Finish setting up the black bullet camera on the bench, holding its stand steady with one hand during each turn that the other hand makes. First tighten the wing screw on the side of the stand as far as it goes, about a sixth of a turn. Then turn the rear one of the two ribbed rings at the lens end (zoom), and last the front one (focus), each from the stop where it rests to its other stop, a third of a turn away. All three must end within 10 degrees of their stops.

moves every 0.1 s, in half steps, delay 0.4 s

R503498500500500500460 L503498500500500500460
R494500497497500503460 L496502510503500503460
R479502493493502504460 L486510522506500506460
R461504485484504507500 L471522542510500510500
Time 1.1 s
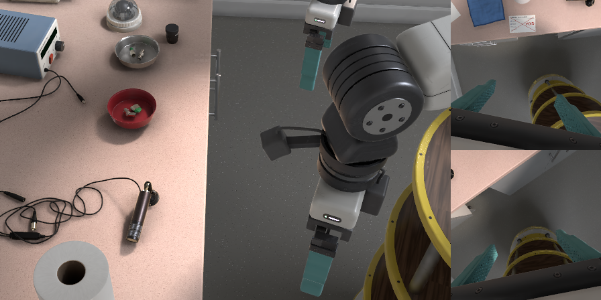C549 R546695470500600500534500594110e626591481 L535671360500600500534500594110e620586380

R439506478477504511460 L457532562517498514460
R425510472474504514465 L448538573520498517460
R420514469472504514500 L444544577521500519460
R417518469469506514500 L444548577522500520466
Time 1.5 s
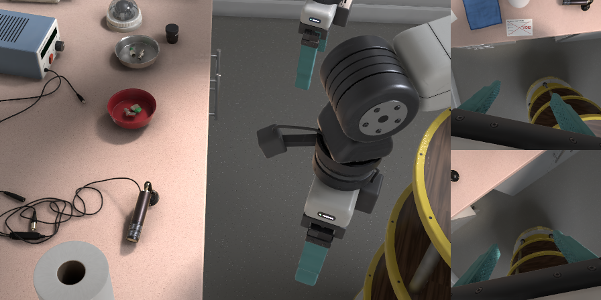C549 R541696468497600494535507593078e623592482 L531674365496600504534497594071e618587380

R417522469469506517500 L445552576521498521500
R417526469469506517500 L447554574520498520500
R418528471470506515500 L450556572520500517500
R423534472472506514500 L450560569520498517500
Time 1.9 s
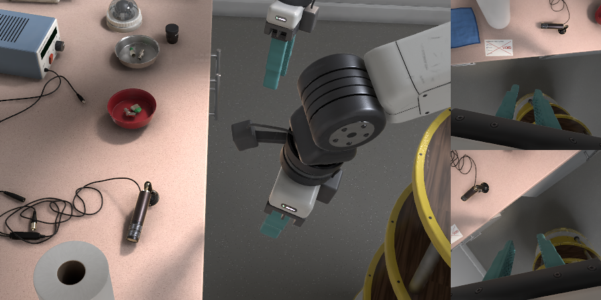C549 R523699461488596473537530588043e612598486 L518684381483597520534487593012e613588378

R425538472473506515500 L451564567518498519500
R427540474473506515500 L454566565518500519500
R427544474473506515500 L454568562518500516500
R428548475474504514500 L455570560518498516500
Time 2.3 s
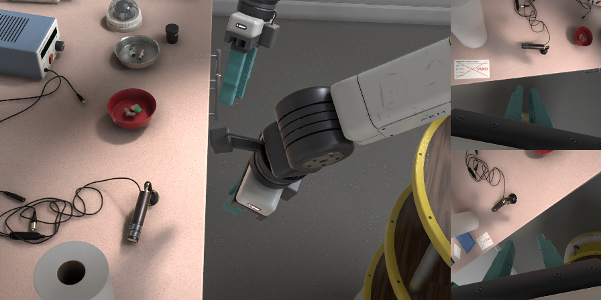C549 R505706454477586454536552577043e600609493 L506697397470590533535478591012e603592374

R432548477474504514500 L457572559517498517500
R438548477476506512500 L460570556515498516500
R444546480477504511500 L463566553515498516500
R456536484482504510500 L470554541513500513500
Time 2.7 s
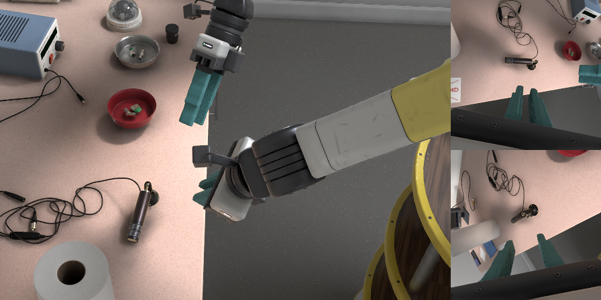C549 R490715449468574441533567566043e591620499 L496711409461581543537471588012e593598369

R472524491487504507500 L480536528508500509500
R487510496 L491518517506500506500
R496502499 L499504507
L501498501
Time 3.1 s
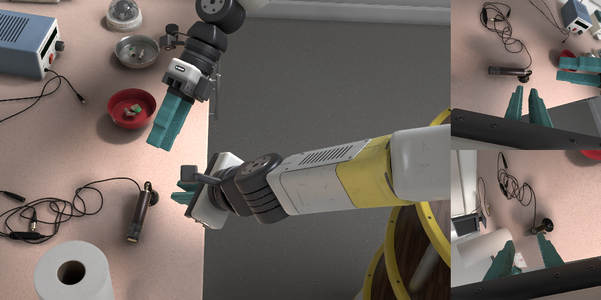C549 R475726443460559430529581551043e579644508 L486728422452571552540465585012e575621350

hold
hold
hold
R504498501
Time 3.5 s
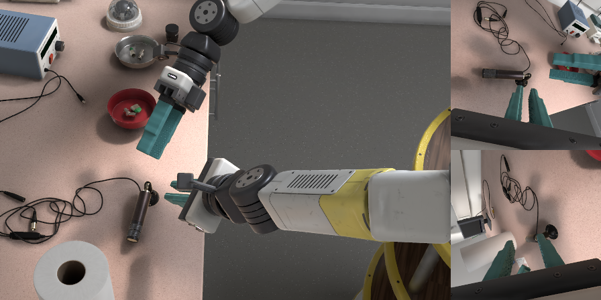C549 R473728443458556429528583548043e577647508 L485730424450568554541464584012e573627346

R507496501 L504498501
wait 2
R503500500499500501492
R501508499 L501502504
R500518494 L500506506
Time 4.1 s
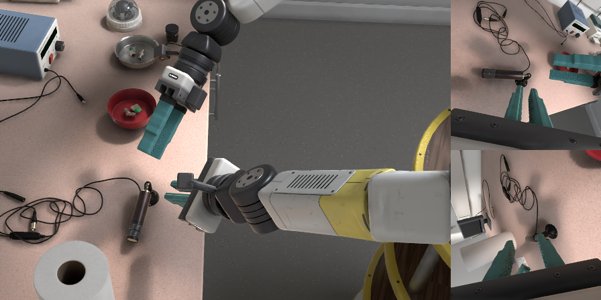C549 R473728443458556429528583548043e578647508 L485730424450568554541464584012e573627345

R499530490 L500508506
R499540487 L499510507
R499546484 L497514511
R496544484 L497518511
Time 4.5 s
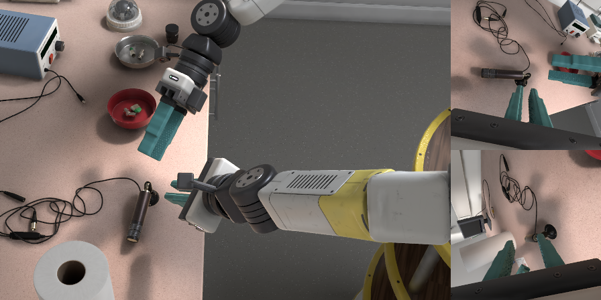C549 R473730442458556428528583548035e577649509 L485731425450568554541464584012e572628345

R496534487 L497518511
R499522490 L497516511
R499514493 L498514510
R497512494 L499510507
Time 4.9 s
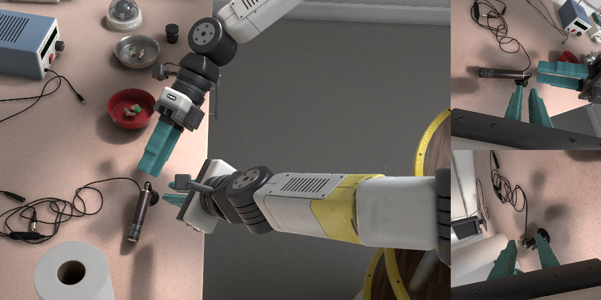C549 R472740439458556428528583548035e574656507 L484735426450568554541464584012e569631345

R500510497 L497506506
R503510500 L499506504
hold
R504510501
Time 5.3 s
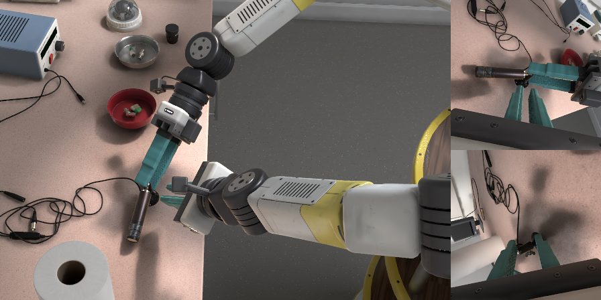C549 R470744437458555428528583548035e572660506 L482738428450568554541464584012e567635346

hold
L503498503
L501500504
L496508507
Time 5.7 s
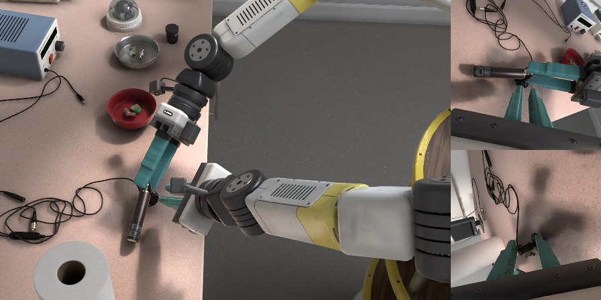C549 R470744436458555428528584547035e572661506 L482739429450568554541464584012e566636346

L491516511499502501500
L490522515
L489522514
L490518513
L493512513
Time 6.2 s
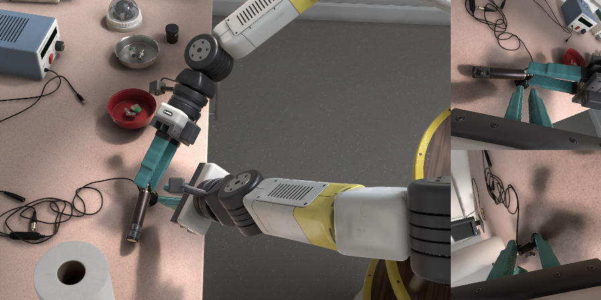C549 R470744436458555428528584547035e572661506 L481741430450568554542465584012e564638347

hold
L501500501
hold
hold
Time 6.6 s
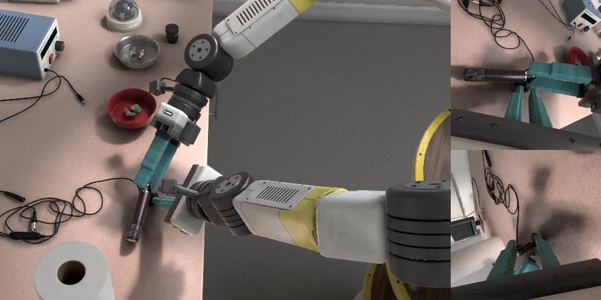C549 R470744436458555428528584547035e572661506 L478746433450568554542465584012e560643348

L501498501500500500487
hold
hold
hold
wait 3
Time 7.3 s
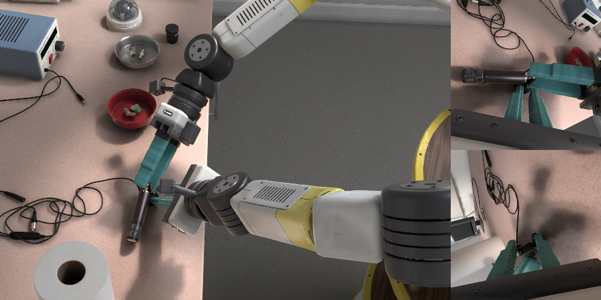C549 R470744436458555428528584547036e572661506 L478746433450568554542465584007e560643349

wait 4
L503500500494500503500
L503500500487500507500
L503500500480500511500
L503500500474500514500
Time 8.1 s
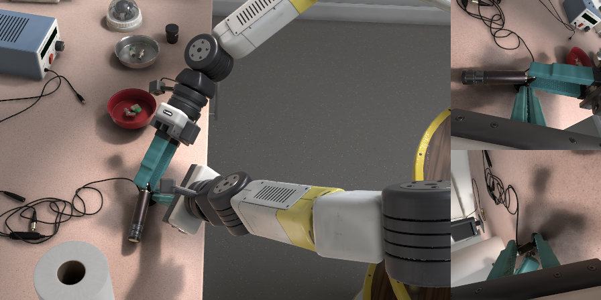C549 R470744437458555428528584548035e572661506 L478746433450568554542465584001e560643349

L503500500472500517500
L501500501469500517500
L500500500470502515500
L500500500470502515500
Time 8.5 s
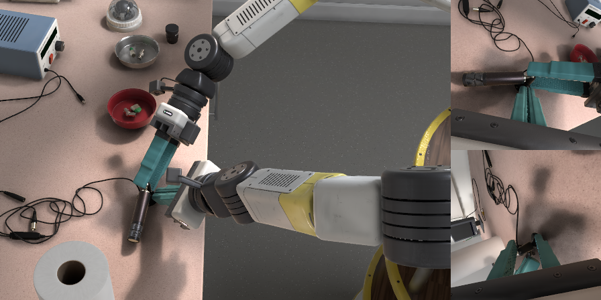C549 R470744437458555428528584548036e572661506 L478746433445571543544481588001e559638354

L501500499469500517500
R506510500 L501500499469500517500
L501500499472502517500
L501500499472502517500
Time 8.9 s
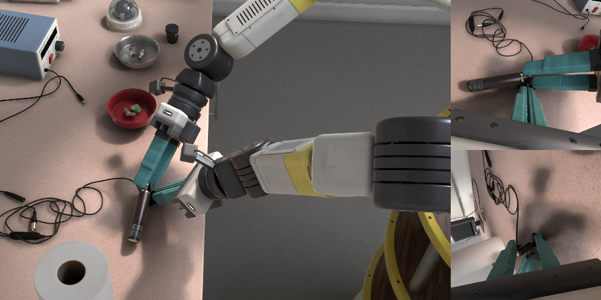C549 R470744437458555428528584548035e572661506 L477746433436572527545507589001e557632366

L501498499472500514500
L500498500473500512500
L500498500479500512500e485514537
L500498500483500511500e487516527
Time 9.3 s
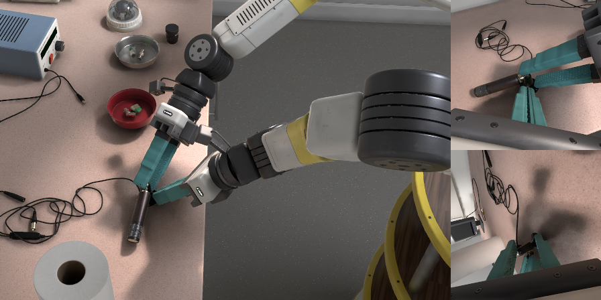C549 R470744436458555428528584547035e572661506 L477746432426567510542533585001e554630378

L500500500483502508500e490512527
L500500500483502508500
L500500500486500508500
L500500500489500506500
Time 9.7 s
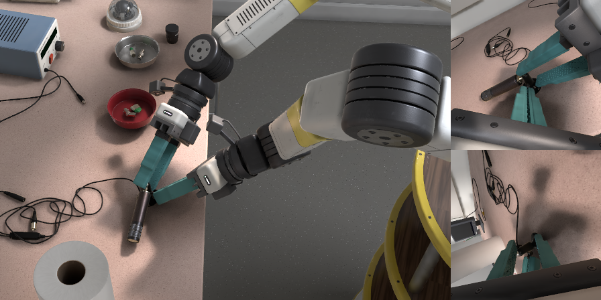C549 R470744436458555428528584547035e572661506 L477746432420561499538551577001e552631387

hold
hold
L501500499499500501511
hold
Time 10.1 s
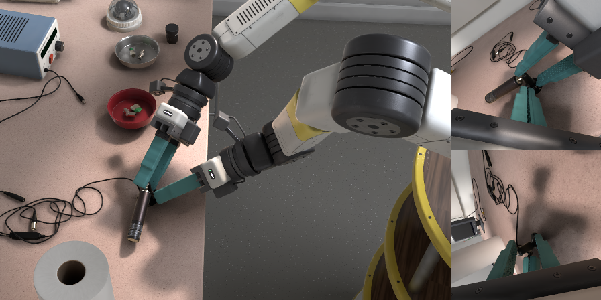C549 R470744436458555428528584547035e572661506 L477745432417556493535561571001e550633393

hold
hold
hold
L501498501
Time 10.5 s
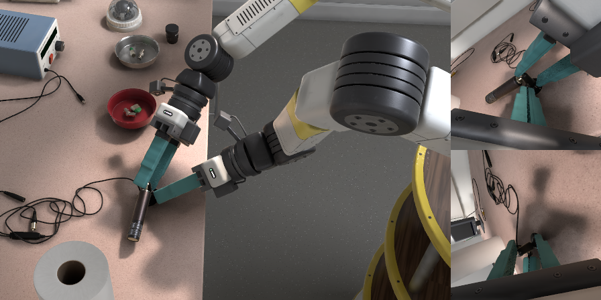C549 R470744436458555428528584547035e572661506 L477745432417555493535562571001e550633393

L503498500
L514496495
L523490486501500499500
L519472476509502497500
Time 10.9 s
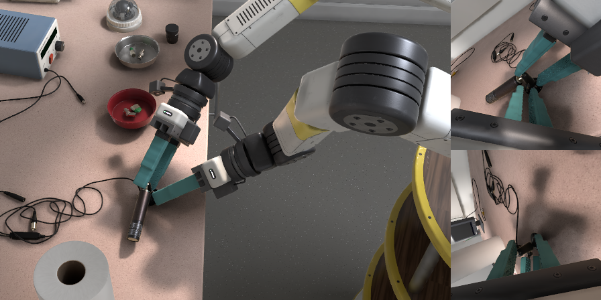C549 R470744436458555428528584547035e572661506 L477746432417555492535562570012e550633393

L505454468517506497500
L485446464524510496500e542458417
L469450463530512493500
L458470460531512495500
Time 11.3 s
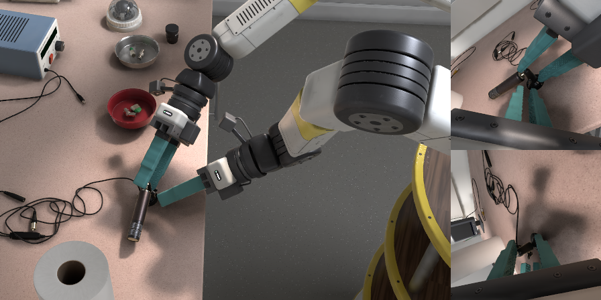C549 R470744436458555428528584547035e572661506 L480743429417556494536560572012e553629390

L451492461531512495500
L448516467530512493500
L448528470527512496500
L461528477520508497500
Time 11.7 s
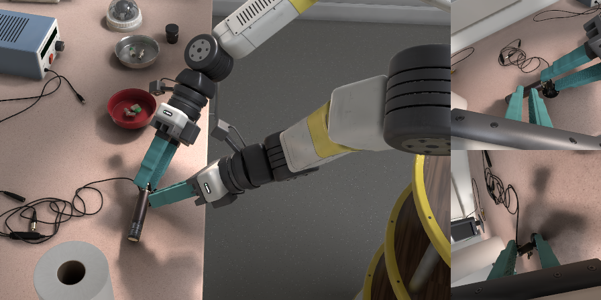C549 R470744436458555428528584547035e572661506 L474733421420558513543543579012e562623371

L476520487513504499500
L490508498
L499502499501502501500
L501498501
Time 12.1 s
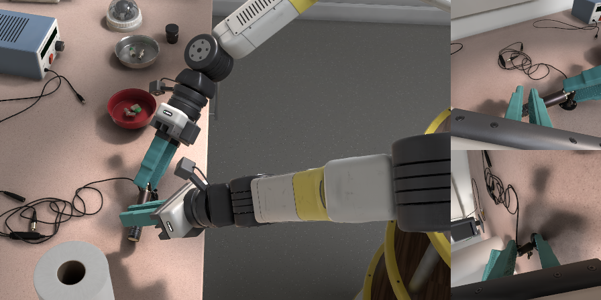C549 R470744436458555428528583548035e572661506 L463738414424557529551525582012e561635353

hold
hold
hold
L507502499500496500500
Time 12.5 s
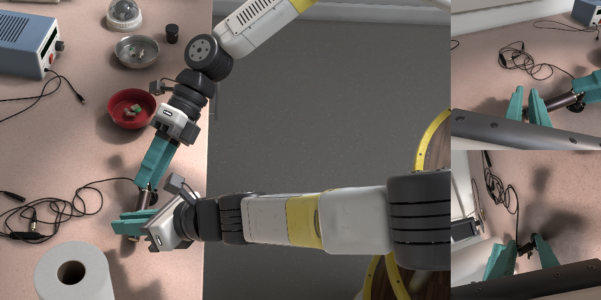C549 R470744436458555428528583548035e572661506 L462740413424556532552523582012e561639350

L511504500499494499500
L513506502
L508506503e496512496
L507506501e496514493
L506504503e496508499
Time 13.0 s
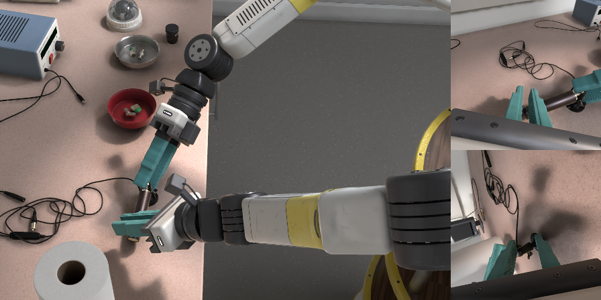C549 R470744436458555428528583548035e572661506 L463741413424557530550523583012e561638351

Le496504504
L503504503
L500506506500502497500
L497508506500502494500
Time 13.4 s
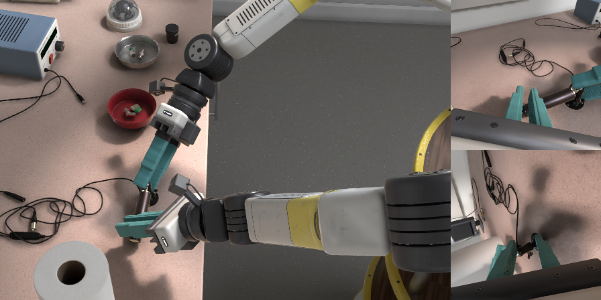C549 R470744436458555428528583548035e572661506 L464741413423557530550524584012e561640350

L496510507
L496508507499502496500
L497510506497502494500
L497508506499500496500
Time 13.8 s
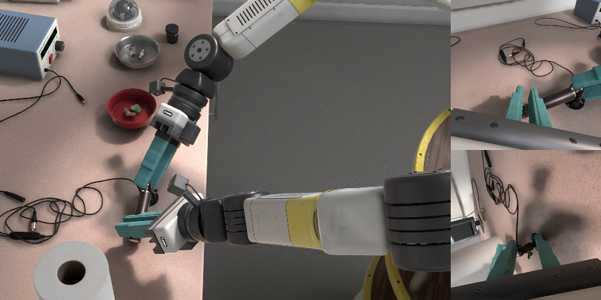C549 R470744436458555428528583548035e572661506 L463742413424558530551522583012e560639351

L499510507500500494500
L496510507499502496500
L496510507499502496500
L499508507
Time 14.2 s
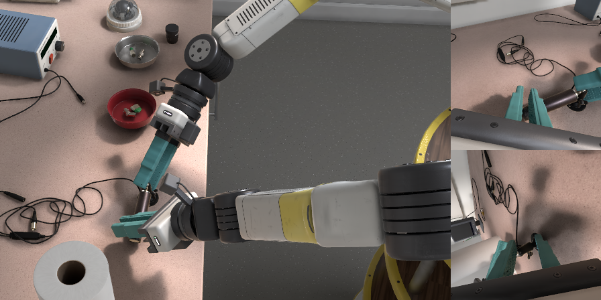C549 R470744436458555428528583548035e572661506 L461743414426560530552522583012e559639354

L499508507500502497500
L499508507499502496500
L500508506
L500506506500500497500
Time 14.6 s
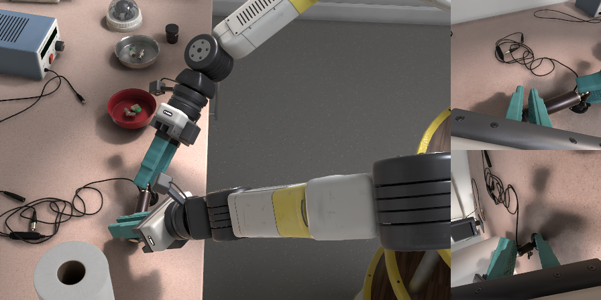C549 R470744436458555428528583547035e572661506 L460745415428563530553521582012e558639355

L500502506
L499500504
L494494503
L494490500
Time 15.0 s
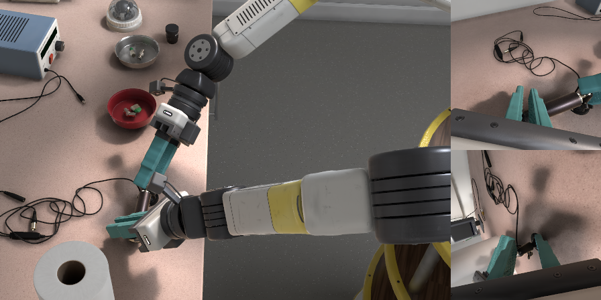C549 R470744436458555428528583547035e572661506 L459746415430564531554520582012e557639358

L499490499497496497500
L504490496496490493500
L509488494492482489500
L513486490487476484500
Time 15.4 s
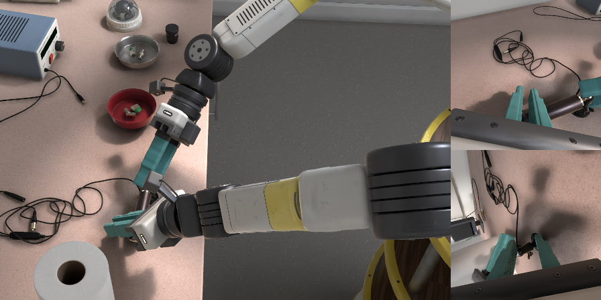C549 R470744436458555428528583547035e572661506 L458745415430565531554519582012e556639358

L513484490487476484500
L511484489489476483500
L513488490490476484500
L510490493490478487500
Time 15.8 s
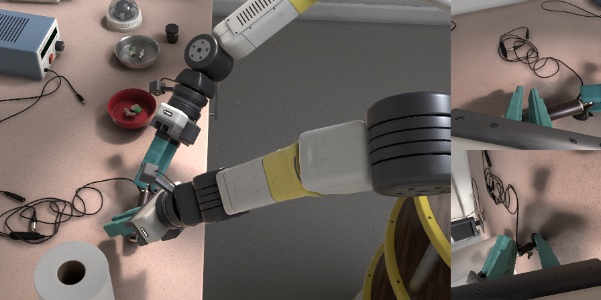C549 R470744436458555428528583547035e572661506 L459743414433572519546520587012e557628375

L511494492489478486500
L510492493489478486500
L511490494489476486500
L513494490487474484500
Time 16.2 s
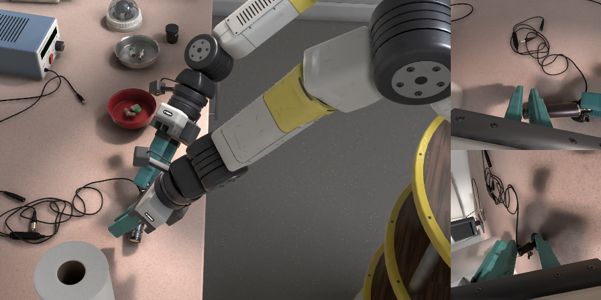C549 R470744436458555428528583547035e572661506 L461741412440580503533521592012e559620403

L516496490486474483500
L517500489485472481500
L517502489485472481500
L516502490487476484500
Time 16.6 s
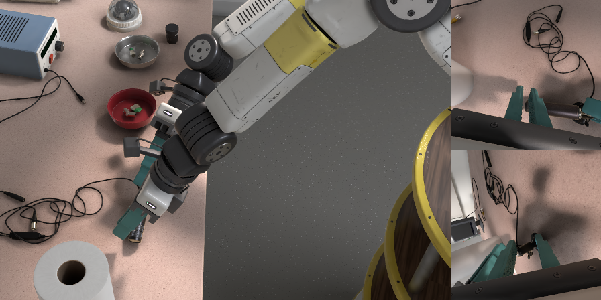C549 R470744436458555428528584547035e572661506 L463740410451586487519525595012e564627439

L511502492492484489500
L507502493496490493500
L504500496
hold
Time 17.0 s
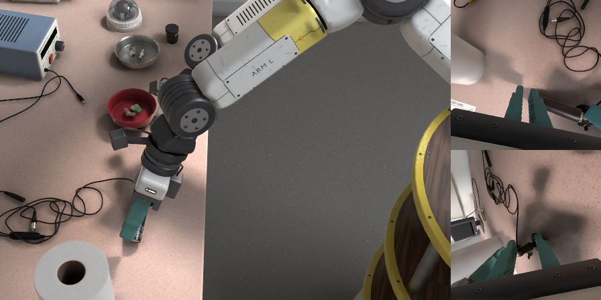C549 R470744436458555428528584547035e572661506 L467740408468590470504533594012e565643455

hold
hold
hold
hold
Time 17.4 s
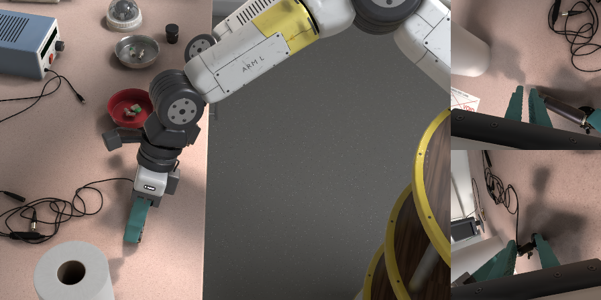C549 R470744436458555428528584547035e572661506 L467741408472590467501535594012e565646456

L500500497
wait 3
L504504501501498501500
L507508501501496501500
L504510501
L500508503
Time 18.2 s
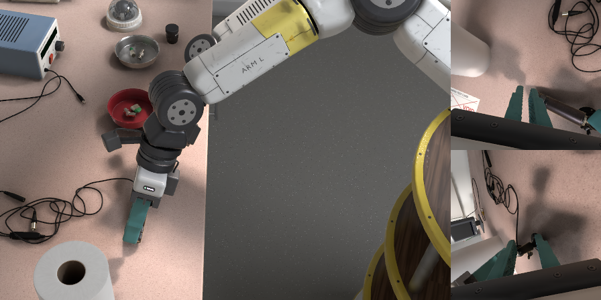C549 R470744436458555428528584547035e572661506 L467741407472590467501535594012e564647456

L500506503
L500508503
L501508501501498504500
L504508501503498509500
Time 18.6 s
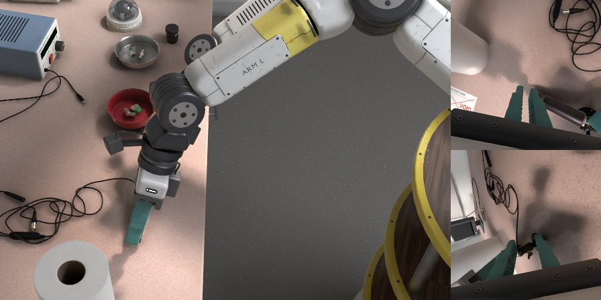C549 R470744436458555428528584547035e572661506 L468743408472590467499534594012e564647457

L508508500503498511500
L511510500503496511500
L513510502503496511500
L514512500504496513500
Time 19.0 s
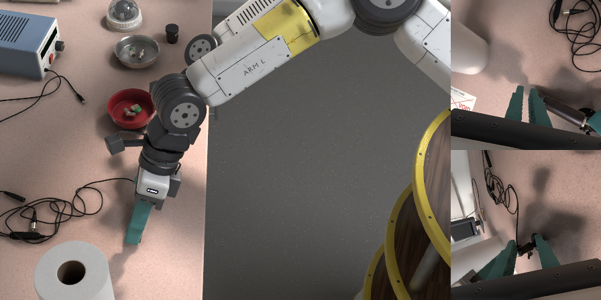C549 R470744436458555428528584547035e572661506 L468743408469589467497534594012e565647457

L516514502504496513500
L517516500503496511500
L516518502503496511500
L517520500503496511500
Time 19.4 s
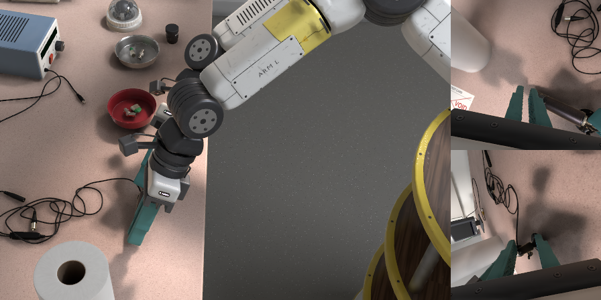C549 R470744437458555428528584548035e572661506 L469743408461586468490531595012e568643459

L517520500503496511500
L514520500501496510500
L513522502503498509500
L510520502503498509500
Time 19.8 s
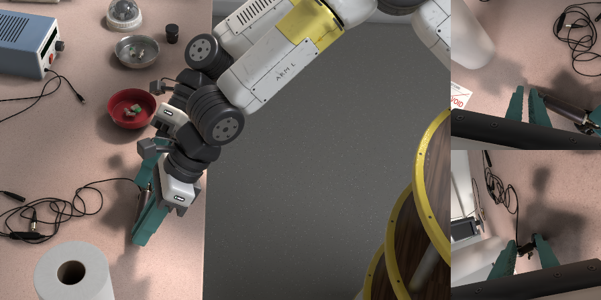C549 R470744437458555428528584548035e572661506 L471743408452581468484528595012e571639459

L511520500501498504500
L510518502501498501500
L511516500
L511512497
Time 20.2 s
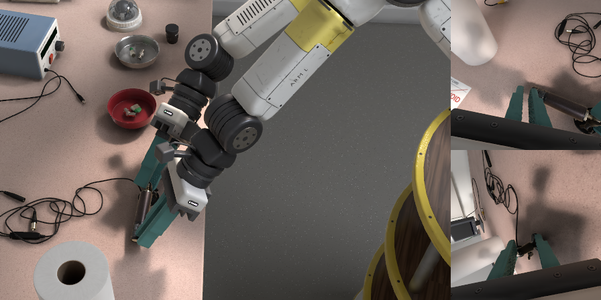C549 R470744437458555428528584548035e572661506 L472744408444576467478524594011e571634456

L514508497
L513500496
L510492496
L504480496
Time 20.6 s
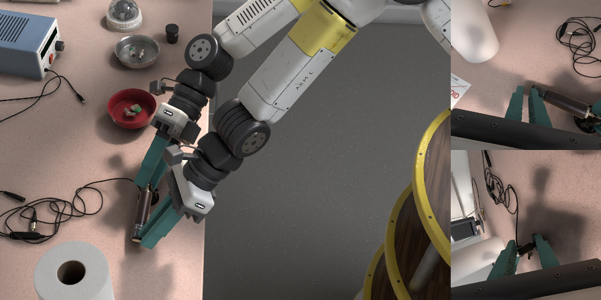C549 R470744437458555428528584547035e572661506 L474745408443575467476523594012e571632454

L501480499
L501484499
L503490500
hold
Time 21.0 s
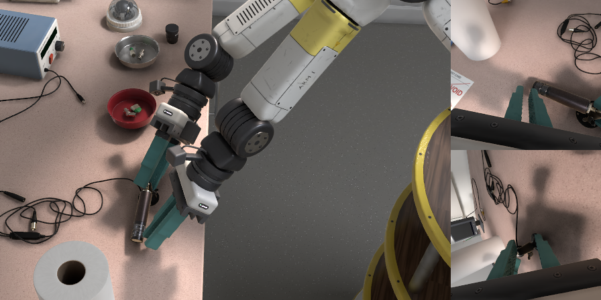C549 R470744437458555428528584547035e572661506 L475744408444576467477524594012e573631454

hold
L501500499
hold
L500502497501500496500
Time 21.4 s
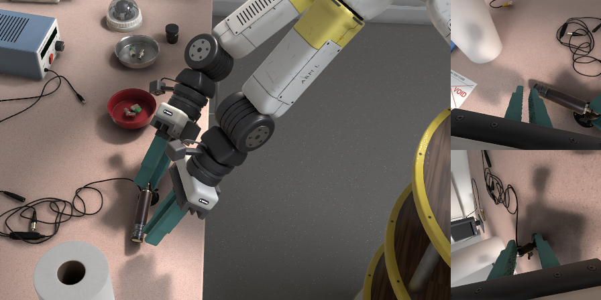C549 R470744437458555428528584547035e572661506 L475742408444576467477524594012e574630455

L499504499499500490500
L499504499497502486500e498548538
L497504500499502484500
L494506500499502487500
L493508501499502490500
L496508501
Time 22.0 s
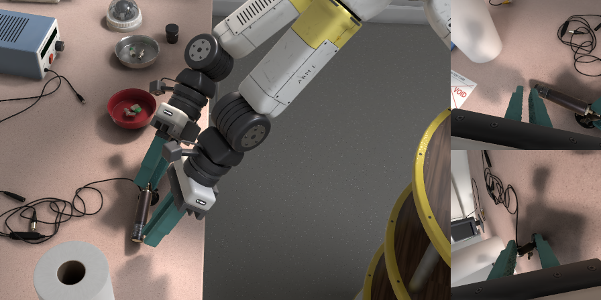C549 R470744437458555428528584547035e572661506 L475743407448579467479526594012e574635459

L496508501
L497506503500500500500
L499508501
L501508501500498503500
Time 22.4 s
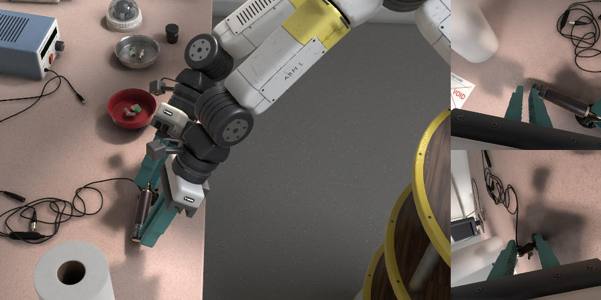C549 R470744437458555428528584547035e572661506 L473744408455583467483528594012e572641461

L504508501500498506500
L507510501503498509500
L510512502504498510500
L511514503503498509500
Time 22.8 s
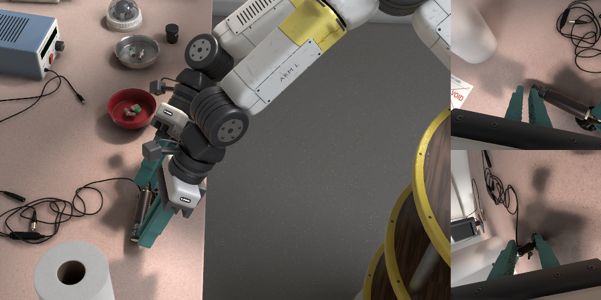C549 R470744437458555428528584547035e572661506 L472745408454582467482528594012e572642462

L510514502503498509500
L510514502501496507500
L510514502501498504500
L513512502
